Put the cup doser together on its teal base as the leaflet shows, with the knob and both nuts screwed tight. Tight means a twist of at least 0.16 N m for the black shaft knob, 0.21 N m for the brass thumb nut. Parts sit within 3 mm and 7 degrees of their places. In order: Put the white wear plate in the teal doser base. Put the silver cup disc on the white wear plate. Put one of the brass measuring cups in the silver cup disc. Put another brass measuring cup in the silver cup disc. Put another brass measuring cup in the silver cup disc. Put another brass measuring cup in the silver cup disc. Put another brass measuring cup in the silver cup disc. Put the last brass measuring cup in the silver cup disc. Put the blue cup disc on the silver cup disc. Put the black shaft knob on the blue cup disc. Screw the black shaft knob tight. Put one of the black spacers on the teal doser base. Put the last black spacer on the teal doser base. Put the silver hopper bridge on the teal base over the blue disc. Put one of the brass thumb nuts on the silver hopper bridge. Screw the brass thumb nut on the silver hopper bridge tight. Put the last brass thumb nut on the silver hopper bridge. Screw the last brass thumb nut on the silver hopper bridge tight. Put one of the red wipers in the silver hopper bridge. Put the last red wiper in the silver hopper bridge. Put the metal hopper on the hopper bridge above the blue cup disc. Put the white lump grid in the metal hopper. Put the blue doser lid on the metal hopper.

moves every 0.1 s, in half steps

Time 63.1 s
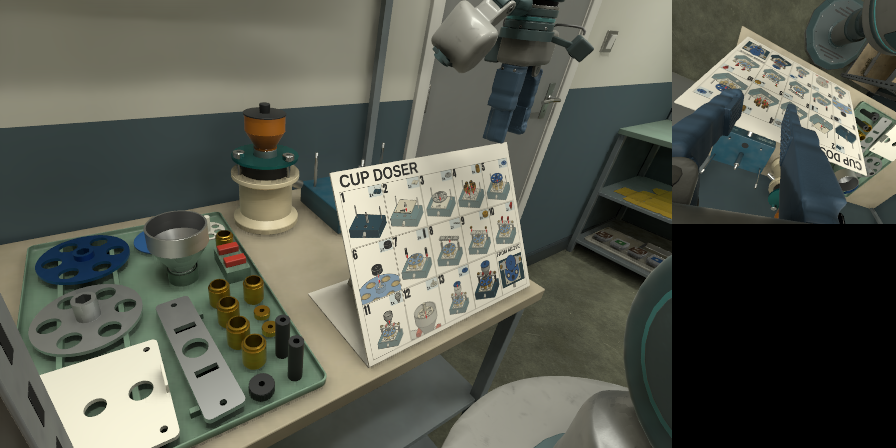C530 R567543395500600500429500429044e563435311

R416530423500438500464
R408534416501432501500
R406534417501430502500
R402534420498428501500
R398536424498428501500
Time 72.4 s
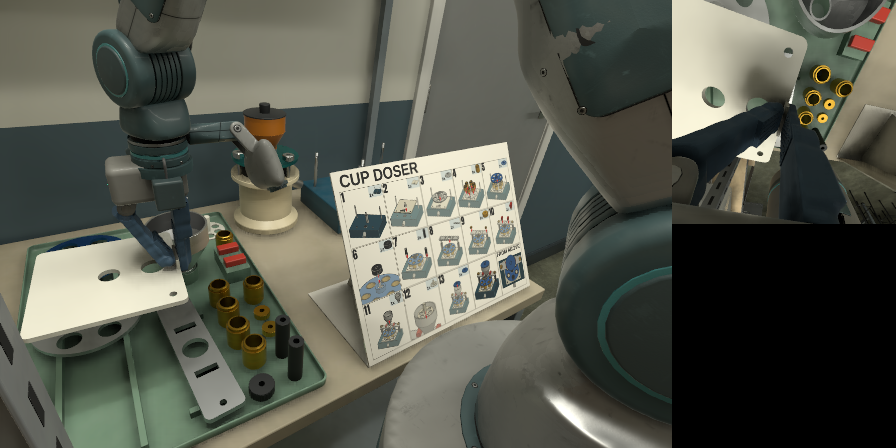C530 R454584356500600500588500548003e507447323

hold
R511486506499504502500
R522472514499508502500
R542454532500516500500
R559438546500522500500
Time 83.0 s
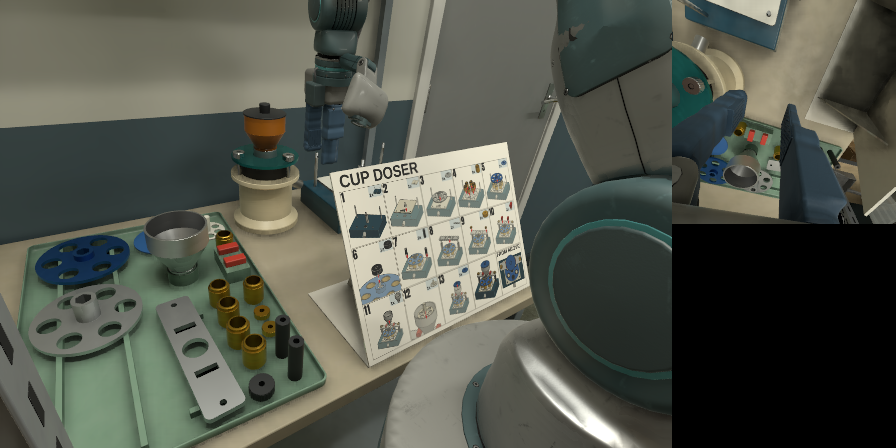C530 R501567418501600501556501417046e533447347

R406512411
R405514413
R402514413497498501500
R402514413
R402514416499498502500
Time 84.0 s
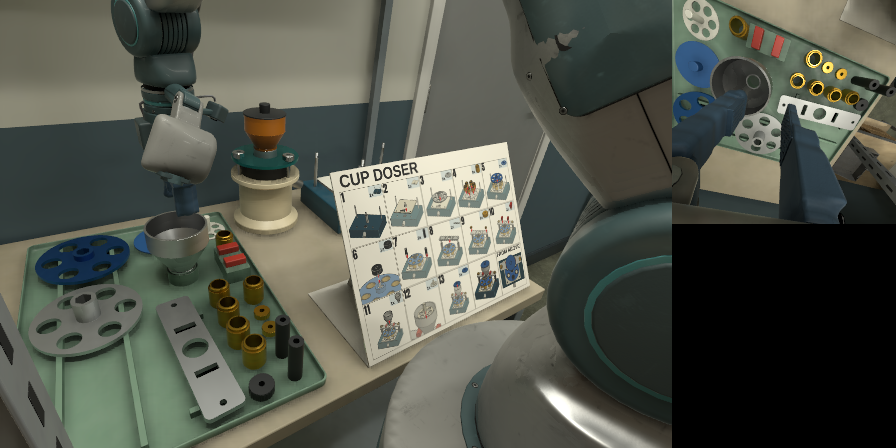C530 R448575375502600501557500418046e508449330

R393514430
R391514433
R391516435
R396526439499498504500
R423556453
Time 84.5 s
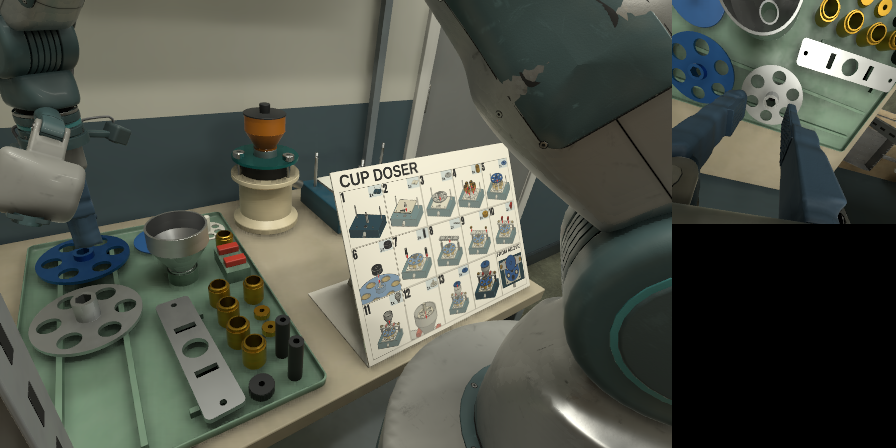C530 R419583357501600501558500419046e488462324

R455586473
R483592490
R496578499
R502552501
R503532500
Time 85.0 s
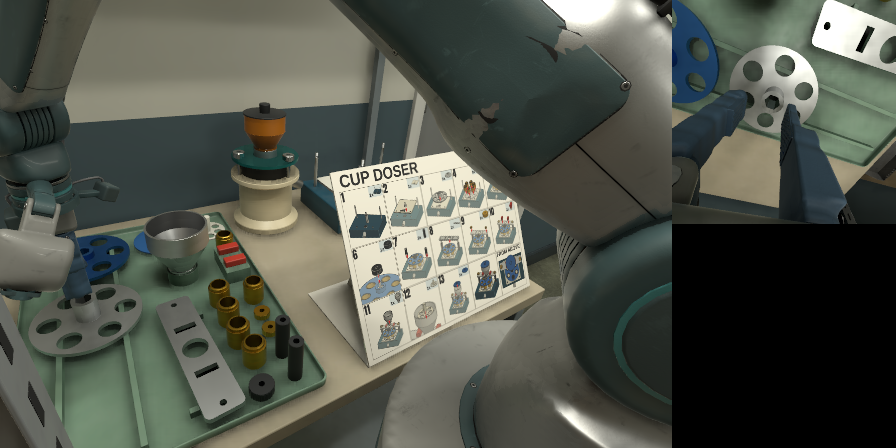C530 R416600356500600501559500419046e481471326

R503514500
hold
hold
hold
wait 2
R506496502
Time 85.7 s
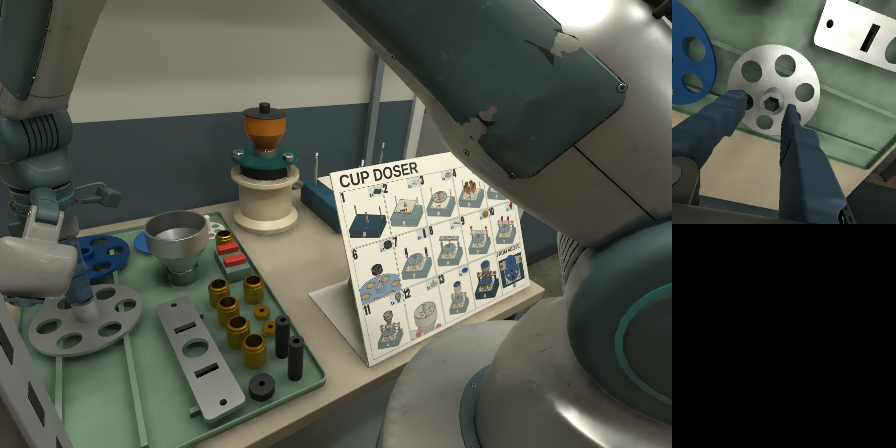C530 R416602356500600501559500419046e480473326

hold
hold
hold
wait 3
R504510498
R502526497
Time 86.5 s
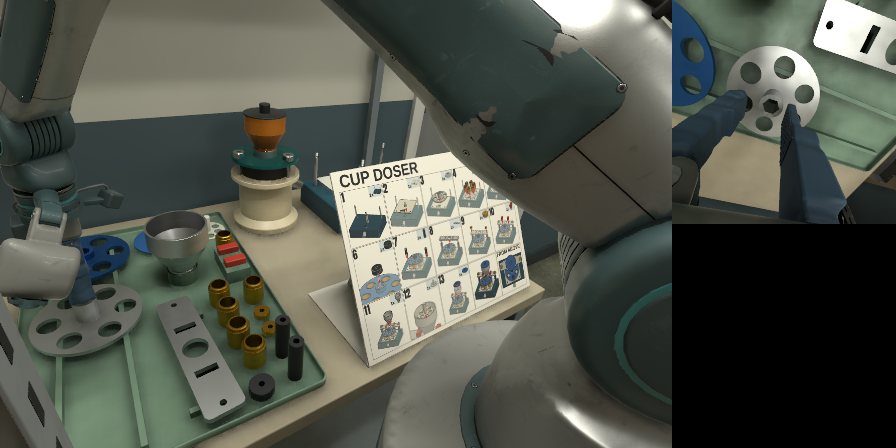C530 R417603356500600501558500419046e480473326

R502540497
R501544498
R502536501
R502522501
R502508501
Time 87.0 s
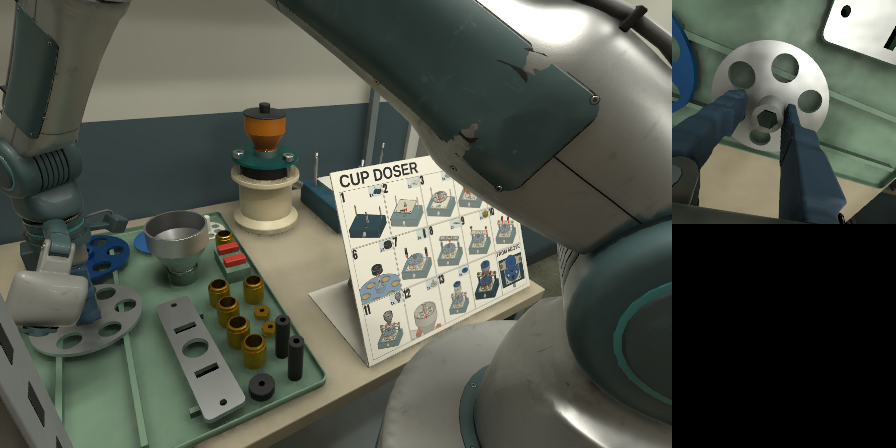C530 R416613356500600501559500419046e476479328

hold
hold
R503498500500500500460
R503498500500500500460
R503496500500500500460
R503496500500500500467
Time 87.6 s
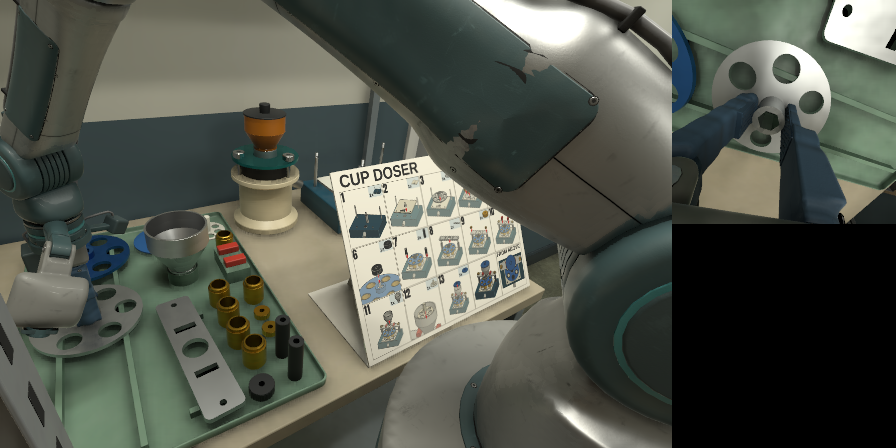C530 R416613356500600500559500419033e476480328

R503494500
R503482500
R501466498
R501448498
R503438500
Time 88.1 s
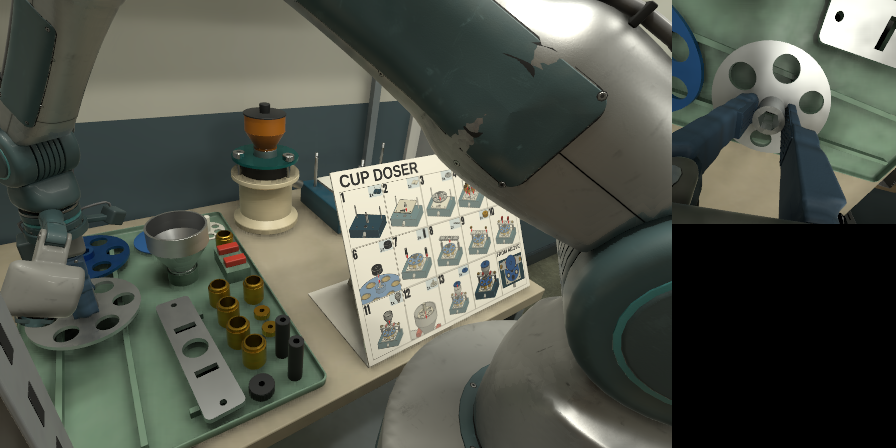C530 R416607356500600500558500419033e478476327

R503448500
R502466501
hold
R503492500
hold
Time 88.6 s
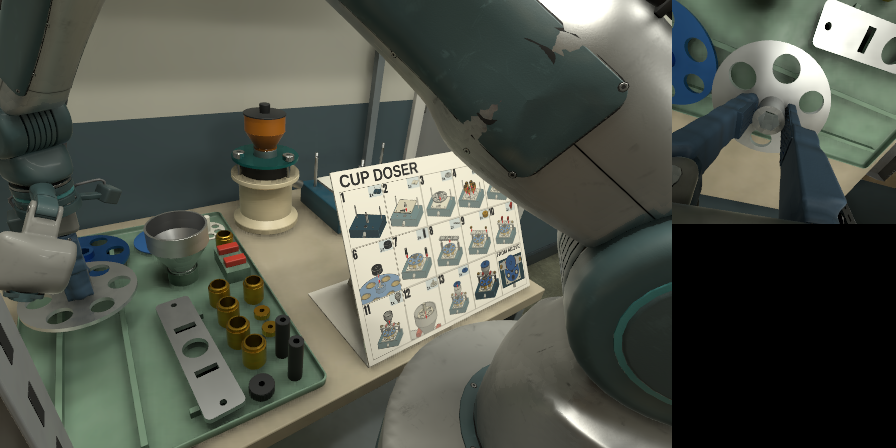C530 R416600356500600500559500419033e481472326

hold
R503480500
R502458501500502500500
R503424500500504500500
R504398501500506500500
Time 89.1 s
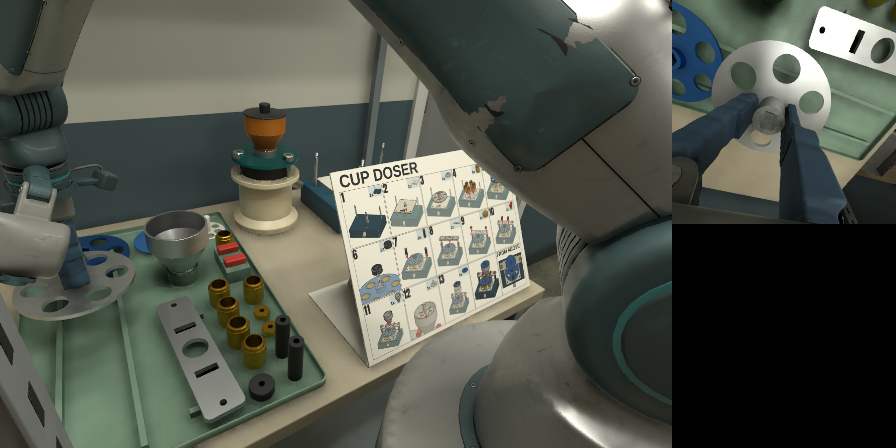C530 R416593356500600500557500418033e483468325

R520382507500508500500
R539386517500510500500
R572414533500510500500
R597446545500510500500
R613470553500508500500
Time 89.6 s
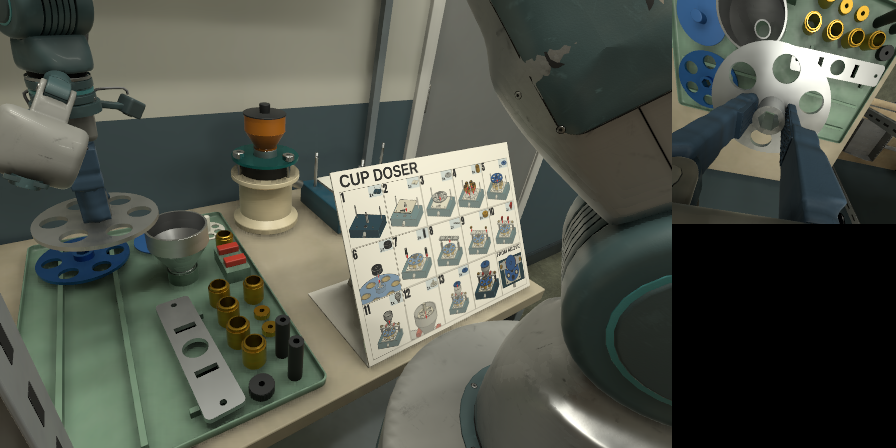C530 R430569363500600500550500414033e500452323

R617478554501508498500
R615484556501508498500
R612484562501508498500
R608484569501508498500
R607484573501508498500
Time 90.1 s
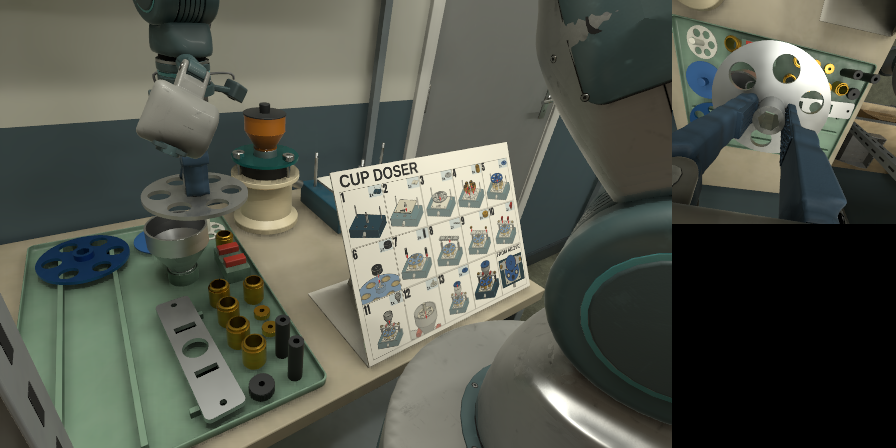C530 R459565379500600500544500410033e516444327

R602484577501508498500
R598486582501510498500
R594484589501510498500
R591484592501508498500
R588484592503508499500
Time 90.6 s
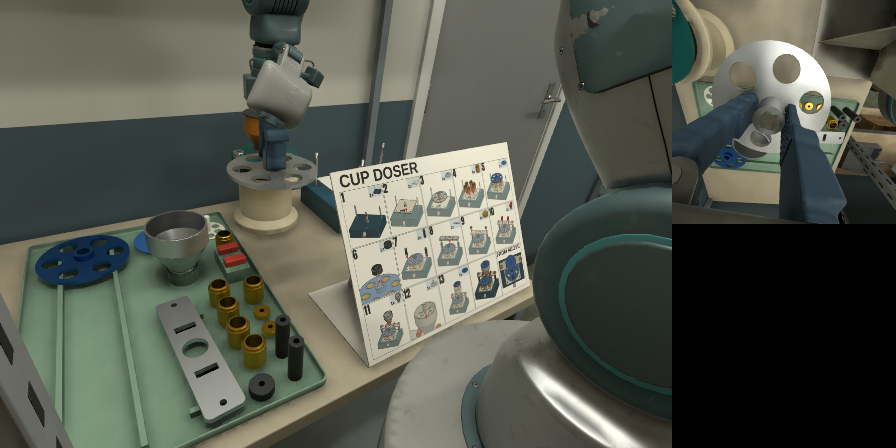C530 R484562400500600499537499407033e528443336

R586484594503508499500
R583484597503508499500
R578486602503508499500
R572486605503508499500
R568486606503508499500
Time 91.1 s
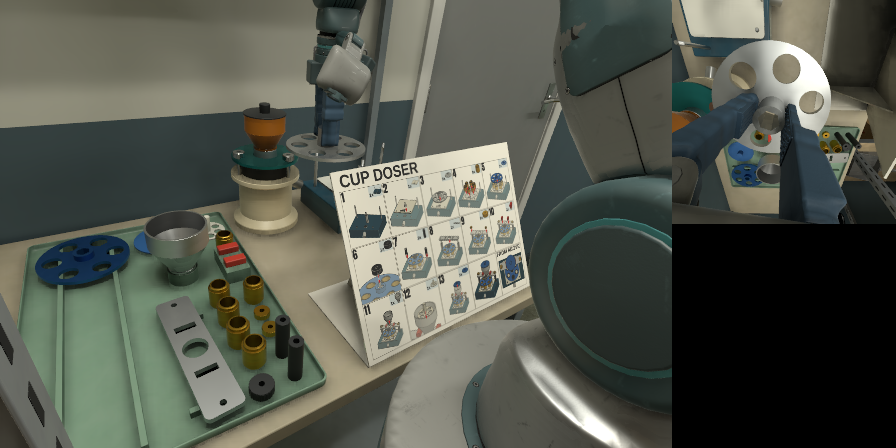C530 R505558427500600500530500405033e535448348

R562484611502508501500
R557484613502508501500
R551486614502508499500
R548488616502508499500
R544500614502510499500
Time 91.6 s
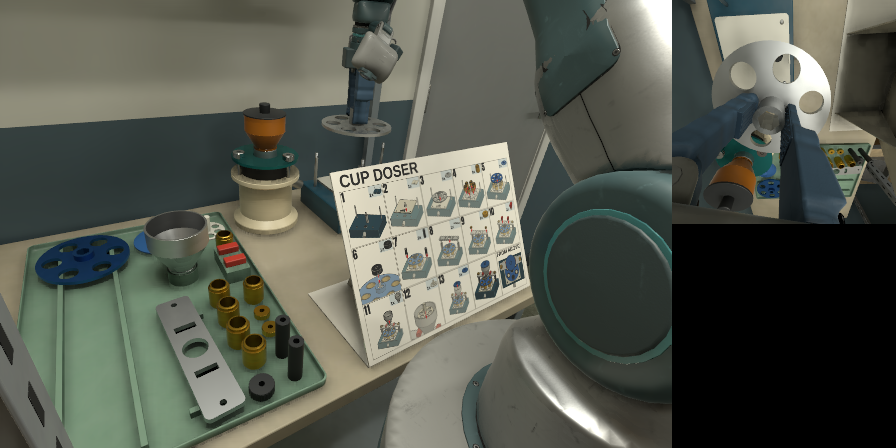C530 R522555460500600499522499402033e541470372

R542520604504510499500
R529560569504510501500
R514590533504508501500
R503592509502506498500
R498574498502504498500
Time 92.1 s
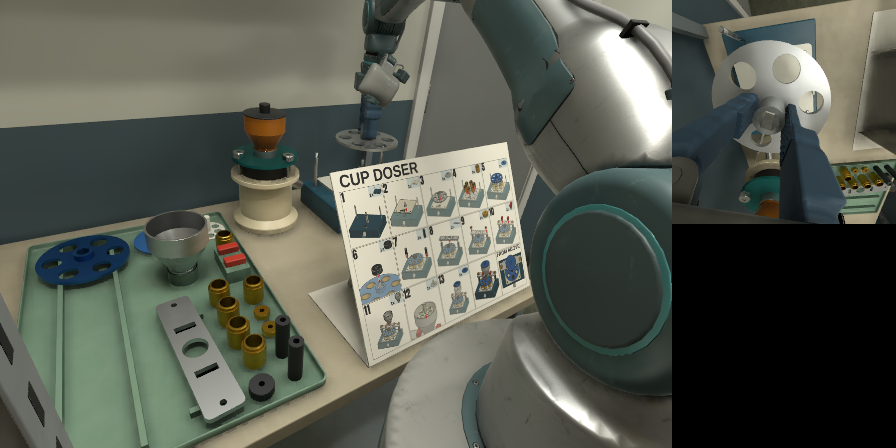C530 R528572474501600500515500401033e542484382

R497550495
R499528496
R499510496
hold
hold
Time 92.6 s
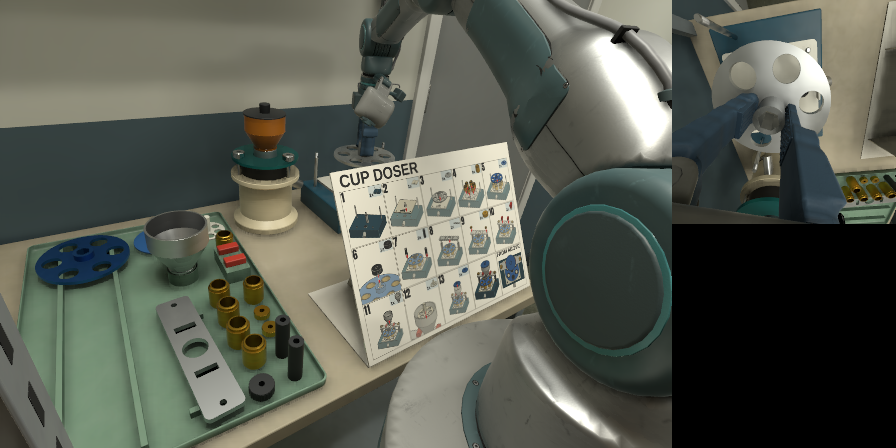C530 R527580473501600500514500401033e541487383

hold
hold
hold
R497494493
hold
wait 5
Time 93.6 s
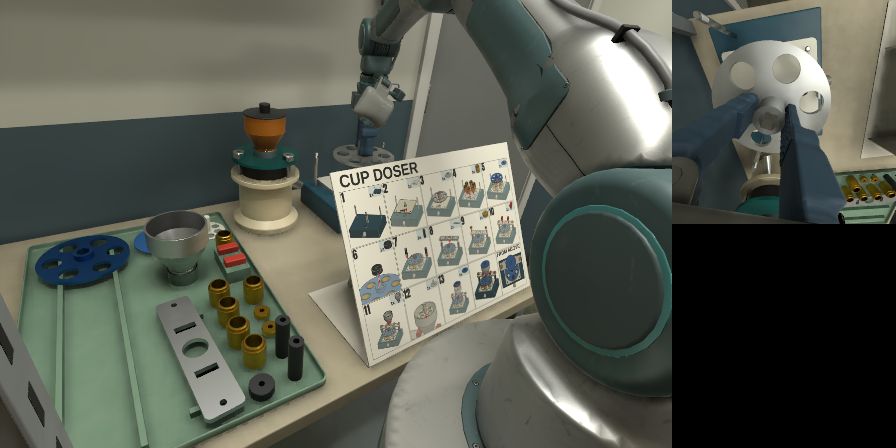C530 R527580473501600500514500401033e541487383

R499508496
R499522496
R499528496500502502500
R500522498
R501514496502500500500
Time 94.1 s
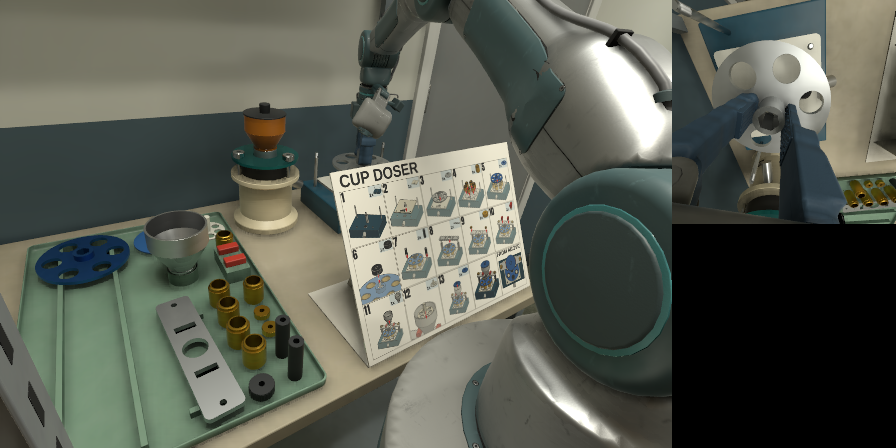C530 R527586473500600500513500401033e541489384

R499510496
hold
hold
hold
R501504496
R501518496
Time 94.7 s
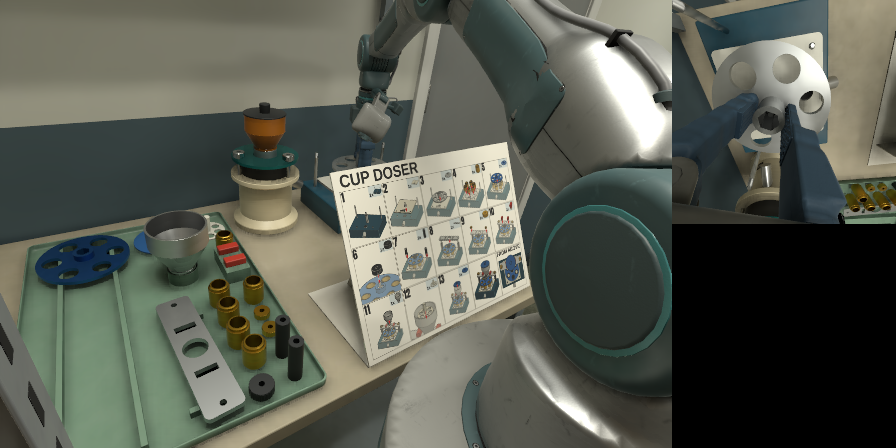C530 R527588473500600501513501401033e541490384

R500532498
R500540498
R501536496
R499526496
R499516496
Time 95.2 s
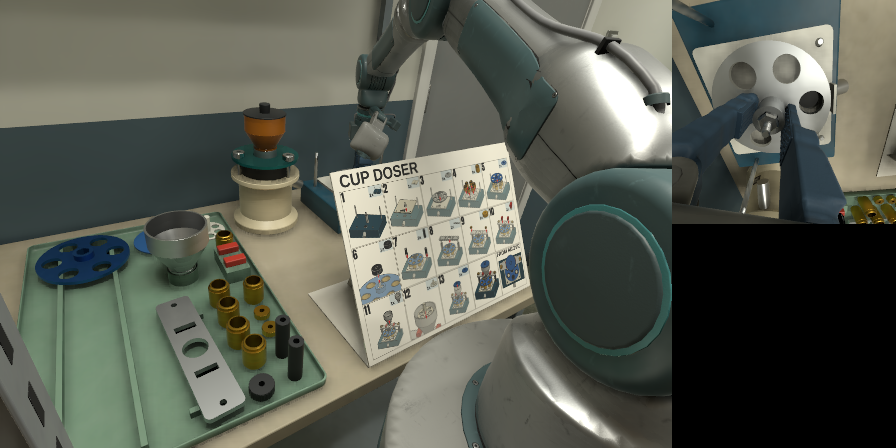C530 R527598473500600500513500401033e541495386

R499510496
hold
hold
R500498498500500500515
R500496498500500500511
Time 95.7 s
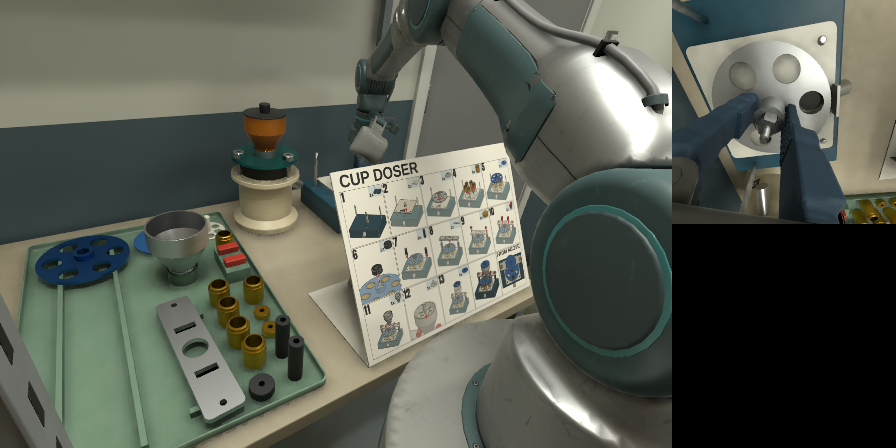C530 R527599473500600500513500401033e541496386

hold
hold
hold
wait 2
R499480496
R499458494
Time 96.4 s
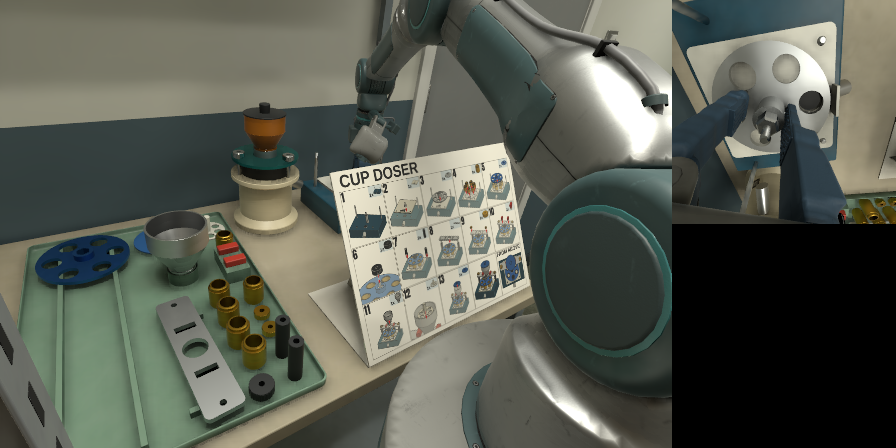C530 R527598473500600500513500401044e541495386

R499424492500504500500
R494406485500508500500
R474420452500512500500
R451452412500514500500
R439474388500516500500
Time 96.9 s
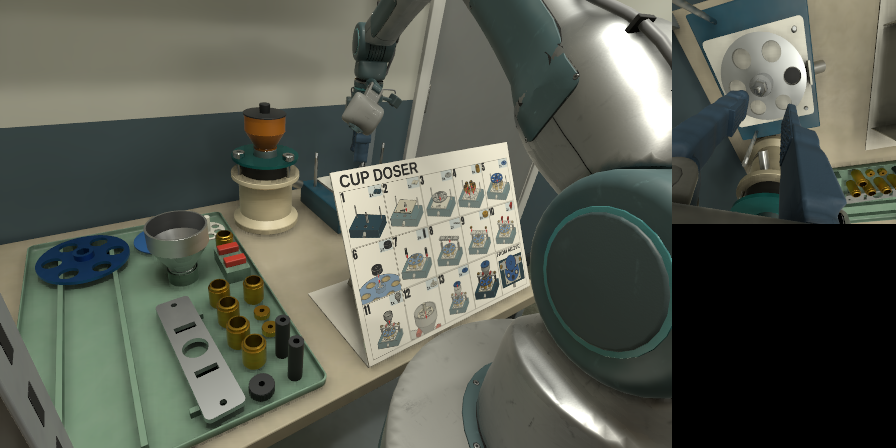C530 R522581464500600501505501400044e539477377

R437484382500516500500
R438490382498514500500
R436492382498514500500
R435492381498514500500
R436490381498514500500
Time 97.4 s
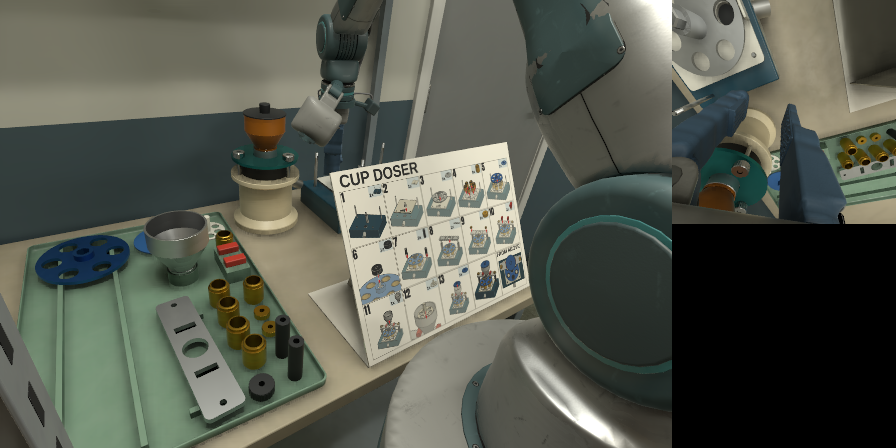C530 R505578433501600502491502400044e531458359

R437490382498514500500
R436492384498514502500
R436492383498514502500
R437492382498514500500
R436492384498514500500
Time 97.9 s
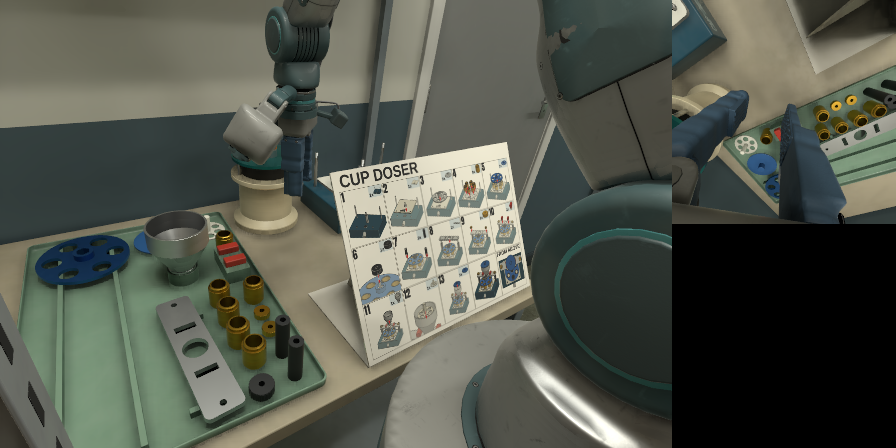C530 R488577403501600502478502402044e525447342

R437494385496514501500
R439510389497516503500
R446534399499516502500
R463572432498516501500
R483600468498514501500
